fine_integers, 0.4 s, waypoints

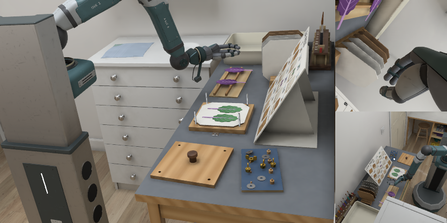R 506 -520 174, 11 -99 -2, 99 11 4, 13, tips 15 32 124, 21 59 125, 4 61 125. Base. Camera -1039 -842 711, 83 35 -44, 33 -94 -12
50621,-52011,17423,11584,12488,-10901,1318,1546,3211,12387,2128,5937,12468,422,6122,12529,0,0,0

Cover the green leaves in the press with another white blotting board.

57475,-54263,14106,10536,12321,-11177,1311,1531,3156,12386,2129,5919,12462,419,6135,12557,-22,0,0
